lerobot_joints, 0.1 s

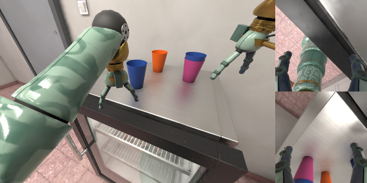R joints -20 67 21 128 -114 93 118, 278 -333 133, 16 -1 -99, 2 100 -1, 83, tips 0 -50 96, 0 49 97. L joints 30 -12 -38 86 10 -115 133, 353 -63 55, 0 0 -100, 0 -100 0, 83, tips 0 50 96, 0 -49 97. Torso joints 481. Camera 115 -32 248, 78 -28 -56, -34 -94 0
{"right_j1.pos": -20.2, "right_j2.pos": 66.7, "right_j3.pos": 21.1, "right_j4.pos": 128.0, "right_j5.pos": -113.8, "right_j6.pos": 92.6, "right_j7.pos": 117.8, "right_grip.pos": 100, "right_thumb_x.pos": 0.0, "right_thumb_y.pos": -49.5, "right_thumb_z.pos": 96.4, "right_index_x.pos": 0.0, "right_index_y.pos": 49.0, "right_index_z.pos": 96.9, "left_j1.pos": 30.5, "left_j2.pos": -11.7, "left_j3.pos": -37.8, "left_j4.pos": 86.0, "left_j5.pos": 9.5, "left_j6.pos": -115.1, "left_j7.pos": 132.6, "left_grip.pos": 100, "left_thumb_x.pos": 0.0, "left_thumb_y.pos": 49.6, "left_thumb_z.pos": 96.4, "left_index_x.pos": 0.0, "left_index_y.pos": -49.3, "left_index_z.pos": 96.7, "t1.pos": 480.9}

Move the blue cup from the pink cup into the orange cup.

{"right_j1.pos": -18.7, "right_j2.pos": 64.4, "right_j3.pos": 22.2, "right_j4.pos": 125.0, "right_j5.pos": -118.9, "right_j6.pos": 86.0, "right_j7.pos": 114.5, "right_grip.pos": 100, "right_thumb_x.pos": 0.0, "right_thumb_y.pos": -49.5, "right_thumb_z.pos": 96.5, "right_index_x.pos": 0.0, "right_index_y.pos": 49.0, "right_index_z.pos": 96.9, "left_j1.pos": 30.4, "left_j2.pos": -11.7, "left_j3.pos": -37.9, "left_j4.pos": 86.1, "left_j5.pos": 9.5, "left_j6.pos": -115.1, "left_j7.pos": 132.6, "left_grip.pos": 100, "left_thumb_x.pos": 0.0, "left_thumb_y.pos": 49.6, "left_thumb_z.pos": 96.4, "left_index_x.pos": 0.0, "left_index_y.pos": -49.3, "left_index_z.pos": 96.7, "t1.pos": 480.9}
